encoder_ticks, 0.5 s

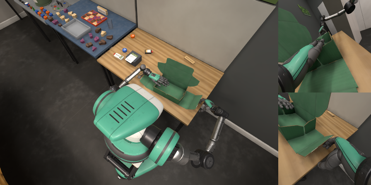R joints 34 49 -16 87 84 -69 -15, 549 -283 26, -14 36 -92, 89 46 4, 60, tips 15 9 125, 23 84 126, 6 85 125, -10 40 66, -21 39 60. L joints 42 27 -23 73 100 -82 -71, 528 108 9, -9 -50 -86, -13 86 -49, 29, tips 55 -104 74, 27 -143 97, 4 -153 102, -18 -144 98, -40 -123 85. Torso joints 207. Base. Camera -95 -187 1124, 37 31 -88, 59 -80 -4
2436,2606,1870,3041,3003,1263,1879,60,15,9,125,23,84,126,6,85,125,-10,40,66,-21,39,60,2524,2359,1789,2878,3189,1118,1242,29,55,-104,74,27,-143,97,4,-153,102,-18,-144,98,-40,-123,85,207,0,0,2048

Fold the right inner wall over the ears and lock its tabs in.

2432,2609,1856,3077,2964,1281,1904,61,15,9,125,25,86,126,6,84,126,-10,40,67,-21,39,60,2521,2354,1786,2863,3187,1116,1233,31,58,-102,76,27,-143,97,4,-154,101,-18,-145,98,-41,-122,86,206,0,0,2048
